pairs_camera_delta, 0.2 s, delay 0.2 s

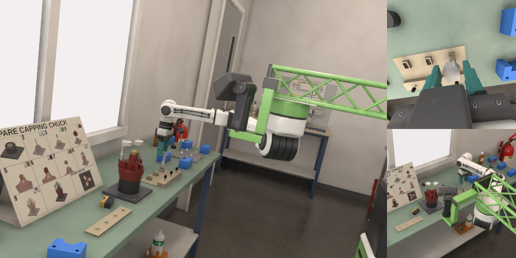R -155 114 1619, -17 97 20, 31 -14 94, 44. Base. Camera 564, 17 -96 -20

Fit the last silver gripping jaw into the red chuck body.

position x=-1 y=+4 z=+1 rotation rx=+0.1 ry=+0.0 rz=+0.2 grip=-42 | base forward=+0 left=+0 turn_left=+0.0
